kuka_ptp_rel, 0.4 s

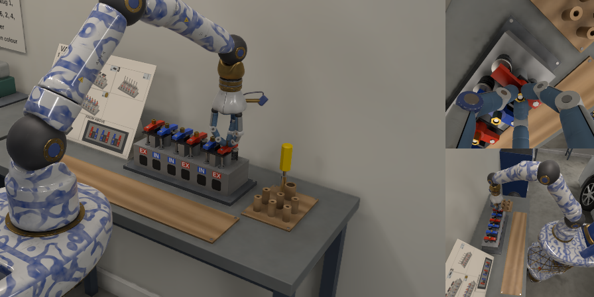R joints 4 38 -17 85 12 59 146, 567 -140 143, 0 0 -100, -98 -18 0, 5, tips 0 -10 146, 11 4 146, -8 6 146. Torso joints 553. Base. Camera -567 -798 737, 78 46 -43, 52 -85 4

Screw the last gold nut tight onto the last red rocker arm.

PTP_REL {A1 -0.87, A2 -0.01, A3 -1.08, A4 0.28, A5 0.47, A6 -0.38, A7 3.57}
GRIP(37.1)
SET_thumb({thumb_x 0.0, thumb_y 0.0, thumb_z 1.0})
SET_index({index_x -1.0, index_y 1.0, index_z -0.1})
SET_middle({middle_x -1.0, middle_y -1.1, middle_z 0.0})
